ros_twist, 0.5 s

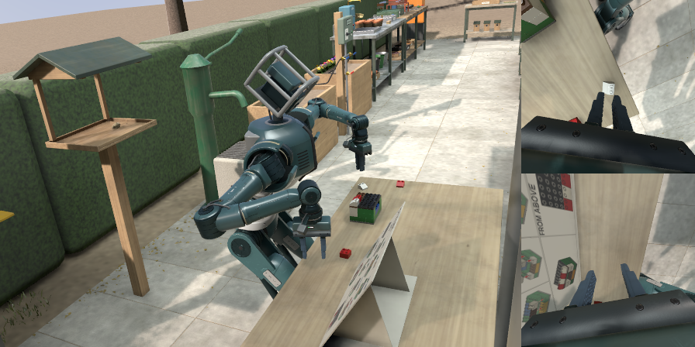R 235 -425 136, 1 0 -100, -99 -14 -1, 46. L 285 342 109, -1 0 -100, -66 75 1, 16. Base. Camera 527 -1619 917, -32 87 -38, 95 30 -10

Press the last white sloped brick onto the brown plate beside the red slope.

right_twist: {linear: {x: 0.000, y: 0.000, z: 0.000}, angular: {x: 0.00, y: 0.00, z: 0.00}}
right_gripper: {position: 0.046}
left_twist: {linear: {x: -0.002, y: 0.028, z: -0.060}, angular: {x: 0.01, y: 0.00, z: 0.26}}
left_gripper: {position: 0.016}
cmd_vel: {linear: {x: 0.000, y: 0.000}, angular: {z: 0.000}}
